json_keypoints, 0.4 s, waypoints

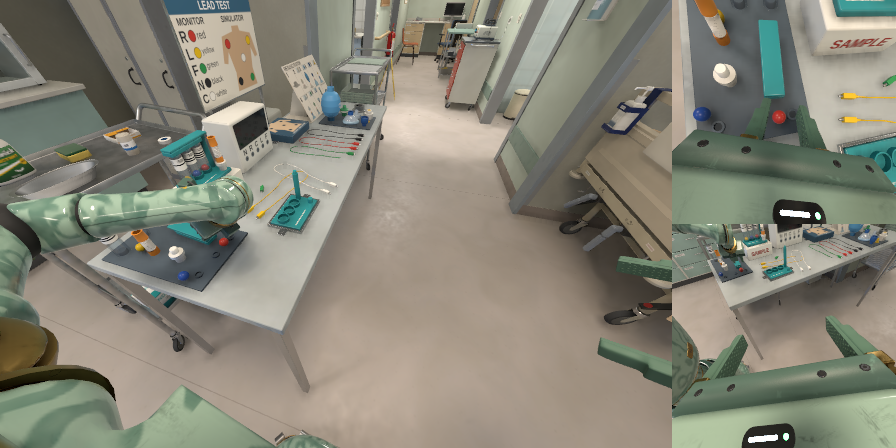R 416 -215 257, 36 82 -45, 93 -32 17, 110. L 441 480 76, 15 64 -76, 97 -24 -1, 36. Base. Camera 187 32 492, 66 28 -70, 39 -92 0
{"right": {"points": [372.3, -312.9, 310.1, 355.6, -193.7, 245.7, 476.6, -235.8, 267.6]}, "left": {"points": [422.8, 404.1, 166.4, 468.5, 473.5, 75.4, 413.8, 487.3, 75.8]}, "base": [0.0, 0.0, 0.000]}

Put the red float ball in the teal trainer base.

{"right": {"points": [371.9, -313.2, 310.0, 355.2, -194.0, 245.6, 476.2, -236.1, 267.6]}, "left": {"points": [423.7, 402.3, 160.4, 469.3, 471.7, 69.4, 414.6, 485.4, 69.8]}, "base": [0.2, -0.6, 0.000]}
